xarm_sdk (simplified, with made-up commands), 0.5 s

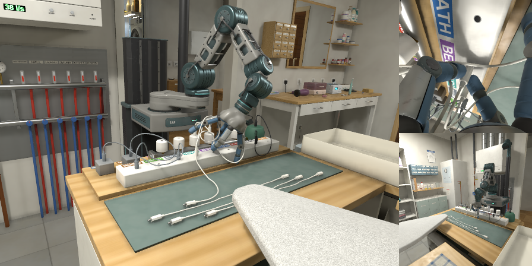R 443 18 868, -31 -43 -85, 81 -59 0, 6, tips 0 -12 156, 100 0 155, 0 13 157, -100 0 154. Base. Camera 1179 -541 1180, -80 53 -28, 54 84 4
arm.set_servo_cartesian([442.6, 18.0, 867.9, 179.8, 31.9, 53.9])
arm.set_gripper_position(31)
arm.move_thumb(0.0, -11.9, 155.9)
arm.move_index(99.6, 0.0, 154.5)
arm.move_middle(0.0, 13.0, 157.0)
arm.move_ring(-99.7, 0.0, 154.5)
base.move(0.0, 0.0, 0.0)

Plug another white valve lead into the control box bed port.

arm.set_servo_cartesian([442.2, 17.8, 857.5, 179.9, 31.9, 53.9])
arm.set_gripper_position(0)
arm.move_thumb(0.0, 10.2, 141.6)
arm.move_index(98.4, 0.0, 155.3)
arm.move_middle(0.0, -22.5, 130.3)
arm.move_ring(-98.5, 0.0, 154.8)
